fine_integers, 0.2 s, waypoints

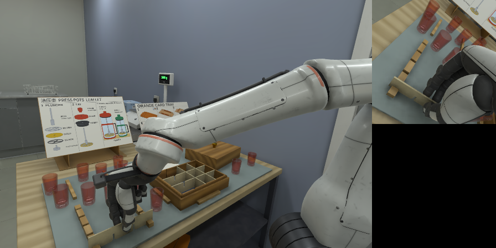R 421 218 902, -1 0 -100, 100 -2 -1, 7, tips 21 52 176, 34 81 178, 9 80 178, -14 57 93, -31 56 84. Base. Camera 4 405 1278, 71 -66 -23, -67 -74 6
42067,21820,90232,-22425,-21923,51,665,2112,5231,17633,3392,8055,17782,934,7997,17770,-1372,5692,9343,-3056,5578,8414,0,0,0

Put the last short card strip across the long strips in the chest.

42099,21790,89891,-22486,-21988,50,0,2112,5619,17633,3391,7666,17781,934,7517,17767,-1377,5766,9302,-3049,5573,8446,10,-60,0
